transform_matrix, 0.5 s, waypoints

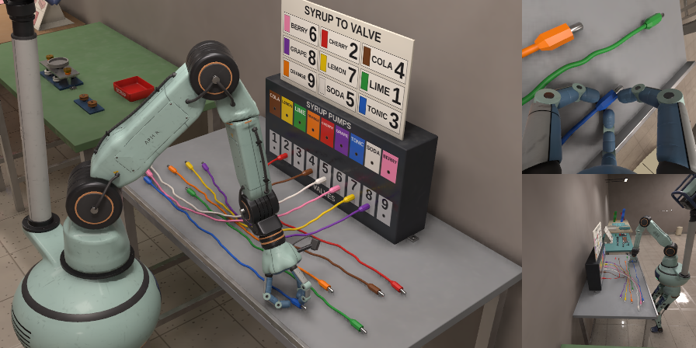R 317 -301 11, 3 -55 -84, -84 -46 27, 29, tips 0 -23 132, 19 11 132, -20 11 133. Base. Camera -477 -1204 1101, 52 68 -52, 79 -61 0
matrix: 0.536 -0.843 0.033 0.317 -0.697 -0.465 -0.546 -0.301 0.476 0.270 -0.837 0.011; gripper: 0.029; thumb: 0.000 -0.023 0.132; index: 0.019 0.011 0.132; middle: -0.020 0.011 0.133
base: 0.000 0.000 0.000

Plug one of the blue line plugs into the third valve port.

matrix: 0.546 -0.836 0.042 0.318 -0.688 -0.477 -0.546 -0.299 0.477 0.269 -0.837 0.007; gripper: 0.023; thumb: 0.000 -0.017 0.132; index: 0.015 0.009 0.132; middle: -0.015 0.008 0.132
